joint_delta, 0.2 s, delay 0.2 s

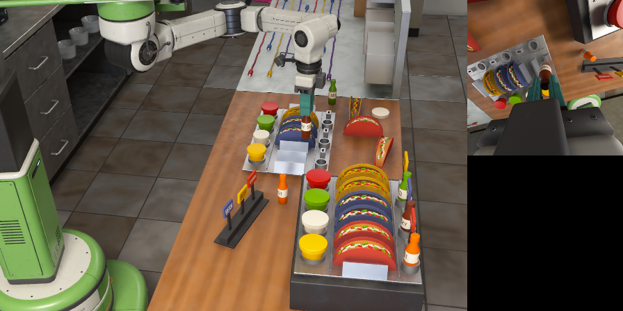R joints -51 83 82 99 -85 -100 -25, 791 7 1047, -1 0 -100, -38 -92 0, 17. Torso joints 460. Base. Camera 595 -1459 1917, -1 82 -57, 100 -2 -4

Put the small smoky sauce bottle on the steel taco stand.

R462482521346543545711497 B500500500
